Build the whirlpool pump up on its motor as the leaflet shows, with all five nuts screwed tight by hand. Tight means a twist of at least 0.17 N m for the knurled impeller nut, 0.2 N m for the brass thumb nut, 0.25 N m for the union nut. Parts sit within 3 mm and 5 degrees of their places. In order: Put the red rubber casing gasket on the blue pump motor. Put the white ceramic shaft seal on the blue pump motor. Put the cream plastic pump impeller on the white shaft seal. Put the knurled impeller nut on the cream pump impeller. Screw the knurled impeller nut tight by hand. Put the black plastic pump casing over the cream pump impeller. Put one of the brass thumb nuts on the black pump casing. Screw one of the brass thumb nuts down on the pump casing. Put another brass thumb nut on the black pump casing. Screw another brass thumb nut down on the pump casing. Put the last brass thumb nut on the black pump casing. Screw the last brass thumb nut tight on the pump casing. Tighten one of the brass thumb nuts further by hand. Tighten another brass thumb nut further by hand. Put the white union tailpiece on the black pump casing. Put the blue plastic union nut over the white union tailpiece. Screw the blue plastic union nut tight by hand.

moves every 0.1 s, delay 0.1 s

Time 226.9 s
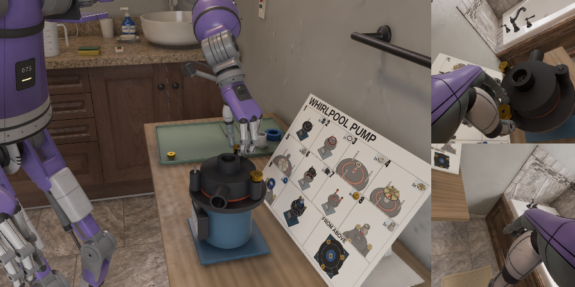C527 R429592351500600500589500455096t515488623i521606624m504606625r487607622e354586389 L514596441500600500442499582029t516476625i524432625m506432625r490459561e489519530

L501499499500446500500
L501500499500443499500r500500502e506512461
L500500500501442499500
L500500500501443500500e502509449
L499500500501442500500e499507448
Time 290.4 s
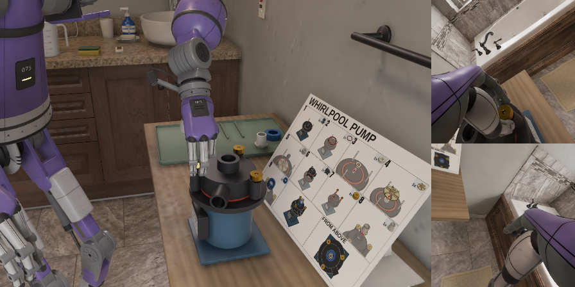C527 R429592351500600500589500455096t515488623i521606624m504606625r487607622e354586389 L491597420500600501466499594027t515475624i524434625m507433625r490459560e492513508

L500499499500443499500r500501504
L500500500500441499500r500501503e495517458
L500500500501441499500
L499501500501441500500r500500501e488511450
L498501500501441500500
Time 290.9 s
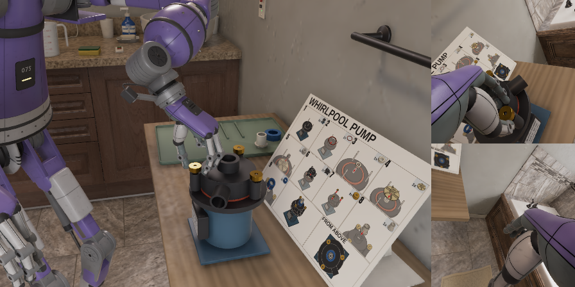C527 R429592351500600500589500455096t515488623i521606624m504606625r487607622e354586389 L492596420500600499403500524029t514476624i524432625m507431625r490460565e490524495

L499500500501441500500e483514456
L499501501501442500500m500499501e482516462
L499501501501442500500e482506463
L498501501501445501500e483496466
L499499499501463500500
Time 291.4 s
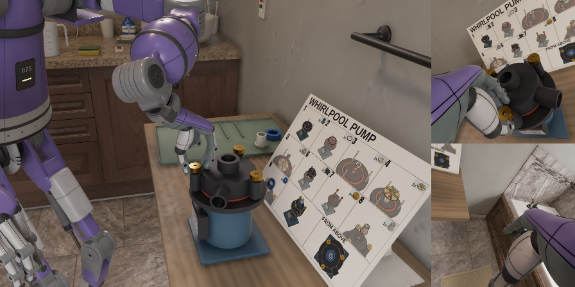C527 R429592351500600500589500455096t515488623i521606624m504606625r487607622e354586389 L491597421500600499430499428029t514475624i524432625m507431625r490460566e483531474

L500499499500484500500e494505492
Lt501499500m500502500e498513501
Lt501496500i500504500m500505500
Lm500505500
Lt500496500m500505499
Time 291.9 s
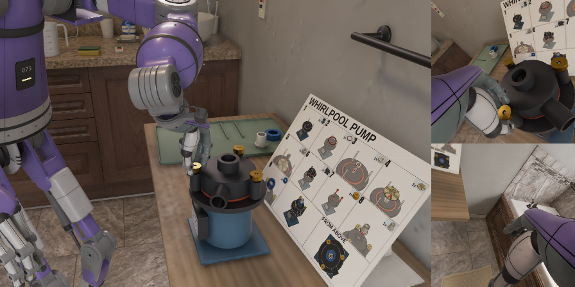C527 R429592351500600500589500455096t515488623i521606624m504606625r487607622e354586389 L491597420500600500458500409026t515474624i524432625m507433626r490460566e479532469

L500500500500502500500t500499500i500499500m500501500
L501500500500519500500t501490498i499503499m499505498r500500499
L501500500500541500500t502480494i499508498m499509496r500500497
L501500501500554499500t502474491i498511497m499512495
L501500501500559499500t501477491i499509497r500500497e519480532
